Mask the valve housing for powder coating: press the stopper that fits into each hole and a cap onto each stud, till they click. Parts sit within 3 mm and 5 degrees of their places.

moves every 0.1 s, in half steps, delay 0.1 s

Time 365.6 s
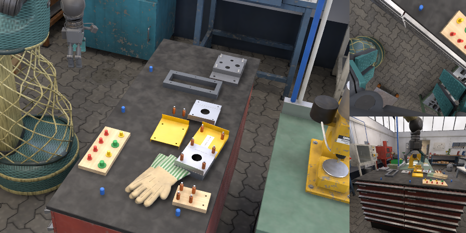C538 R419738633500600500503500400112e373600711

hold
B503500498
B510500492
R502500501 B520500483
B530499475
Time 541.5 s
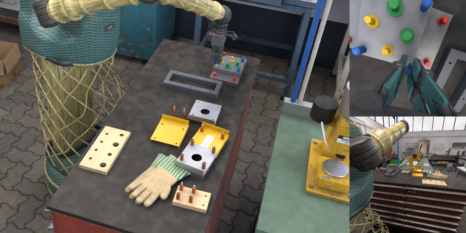C538 R568780719501600500468501405010e488667648

R503520499
R504506500
R506504501
hold
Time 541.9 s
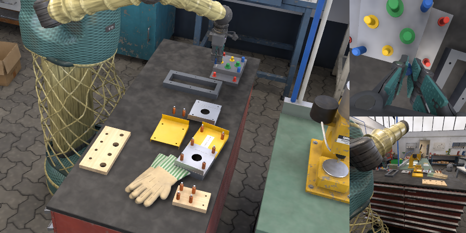C538 R569780719500600500468500405010e488666648

R501504503
R497502505
R494500503
R492500502
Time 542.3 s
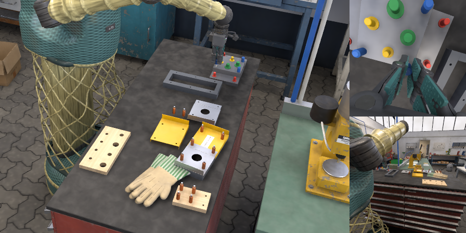C538 R569780719501600500468500405010e488666649

R490502502
R488502501
R489502499
R491502495
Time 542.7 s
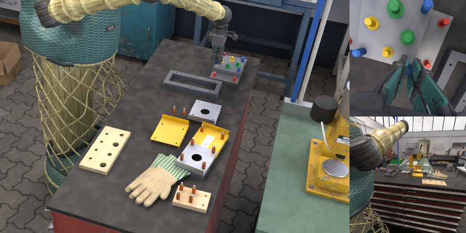C538 R569780719502600500468501405010e488665649

hold
R494502494
R496502495
R497504496
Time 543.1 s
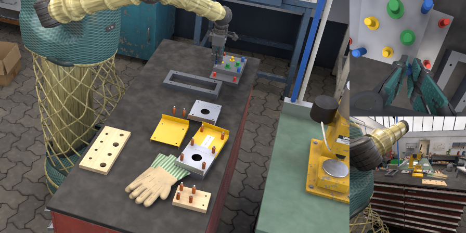C538 R569781719501600501469501405010e488666648

R496506498e503508499
R496508500e503508499
R494518499e504510500
R494526499e508514502
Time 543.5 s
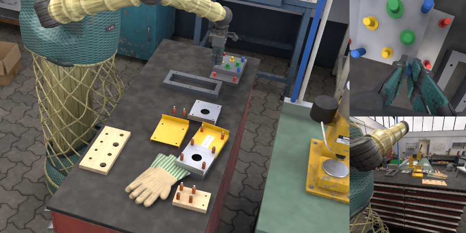C538 R569782719501600501468501405010e488668648

R494522499
hold
hold
R494514499
R494522499
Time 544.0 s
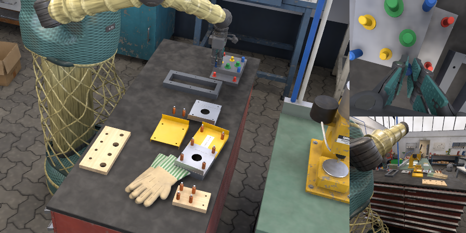C538 R569784719501600500468501405010e489669648

R494530499
R494536499
hold
R492532498
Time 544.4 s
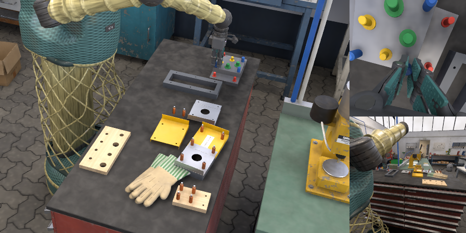C538 R569784719501600500468501405010e490669649

R492516498
R492500498e497500496
R492496498
hold
